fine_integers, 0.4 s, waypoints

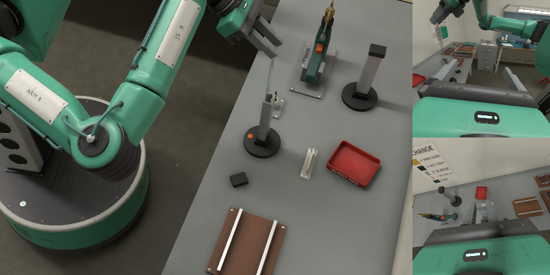R 677 -164 362, 75 -15 -64, -21 -98 -1, 24. L 518 80 287, -15 -99 -7, -98 15 -10, 110. Camera 662 -932 1157, -9 55 -83, 99 17 1
67662,-16375,36199,27612,-2988,12986,2399,51844,8030,28729,10925,-13975,11391,11000

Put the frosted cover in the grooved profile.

67637,-15555,35143,27538,-2934,12971,1807,51848,8031,28727,10921,-13982,11397,11000
